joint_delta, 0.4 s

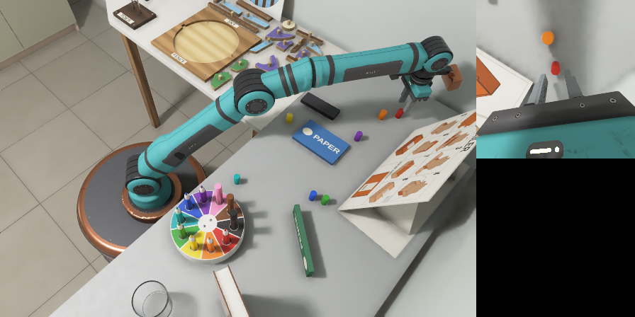R joints -30 42 43 0 94 0, 905 493 69, 0 1 -100, -50 87 0, 34. Base. Camera 704 -513 1027, -22 50 -84, 92 39 -1

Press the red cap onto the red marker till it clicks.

R500496531500474500500 B500500500
